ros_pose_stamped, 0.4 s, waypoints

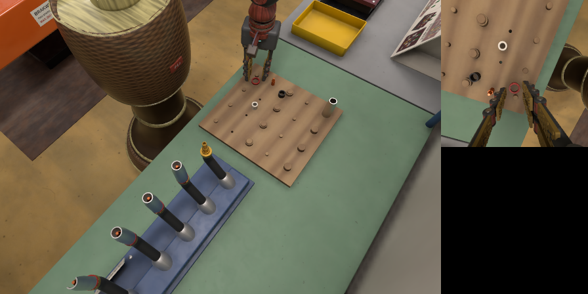R 450 89 40, 0 -1 -100, -95 -32 0, 35. Camera 719 -423 711, -29 33 -90, 82 58 -5
pose: {position: {x: 0.4501, y: 0.0895, z: 0.0396}, orientation: {x: 0.811, y: -0.585, z: 0.001, w: 0.003}}
gripper: {position: 0.0347}

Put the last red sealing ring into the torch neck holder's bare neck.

pose: {position: {x: 0.4505, y: 0.0898, z: 0.0206}, orientation: {x: 0.811, y: -0.585, z: 0.001, w: 0.003}}
